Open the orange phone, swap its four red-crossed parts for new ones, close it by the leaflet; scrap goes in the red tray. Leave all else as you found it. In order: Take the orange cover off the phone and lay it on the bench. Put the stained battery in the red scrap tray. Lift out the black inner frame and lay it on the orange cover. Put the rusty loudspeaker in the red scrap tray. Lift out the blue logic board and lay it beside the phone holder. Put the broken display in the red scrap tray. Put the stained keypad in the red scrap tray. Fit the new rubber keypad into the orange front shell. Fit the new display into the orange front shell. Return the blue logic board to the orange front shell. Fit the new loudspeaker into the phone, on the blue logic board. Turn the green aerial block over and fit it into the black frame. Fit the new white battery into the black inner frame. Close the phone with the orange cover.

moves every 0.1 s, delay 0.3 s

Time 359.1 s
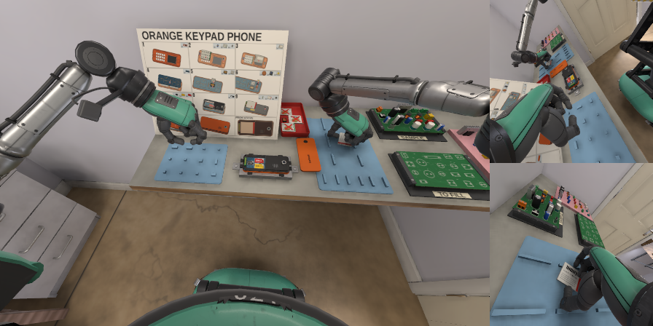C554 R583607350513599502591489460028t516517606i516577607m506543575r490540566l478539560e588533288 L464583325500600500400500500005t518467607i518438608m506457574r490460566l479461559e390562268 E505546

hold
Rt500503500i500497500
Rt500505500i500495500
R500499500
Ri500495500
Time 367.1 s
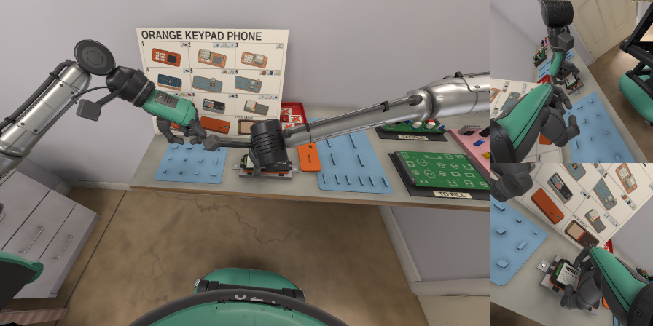C554 R507601324499600501507499600023t516521606i516573608m506545563r490543556l478541551e586522289 L464583325500600500400500500005t518467607i518438608m506457574r490460566l479461559e390562268 E505546

hold
R500500501
hold
R501501501
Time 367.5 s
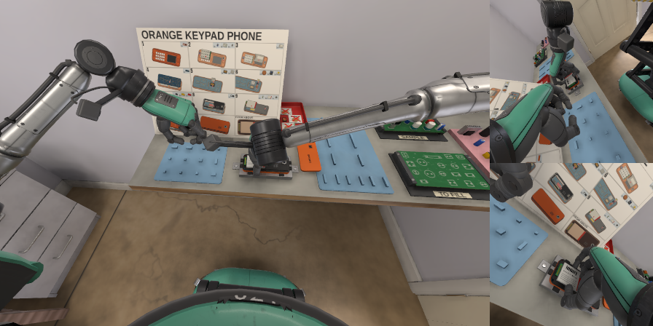C554 R507601325499600500507500600023t516521607i516573608m506545563r490543556l478541551e586522289 L465583325500600500400500500005t518467607i518438608m506457574r490460566l479461559e390562269 E505546

R502501500
R503501500
hold
R502501500
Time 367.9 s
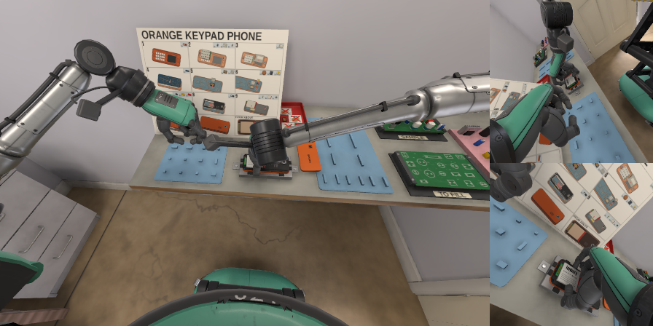C554 R507602325499600501507499600023t516520607i517572608m506545563r490543556l478541551e586522289 L465583325500600500400500500005t518467607i518438608m506457574r490460566l479461559e390562269 E505546

hold
hold
R502501499
R502501498
R502501497
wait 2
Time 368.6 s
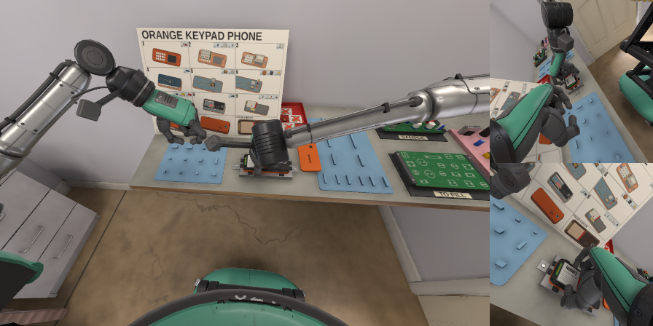C554 R508602325499600501507499600023t516521607i517573608m506545563r490543556l478541551e587522288 L465583325500600500400500500005t518467607i518438608m506457574r490460566l479461559e390562268 E505546

R501501499
R500501500
hold
hold
hold
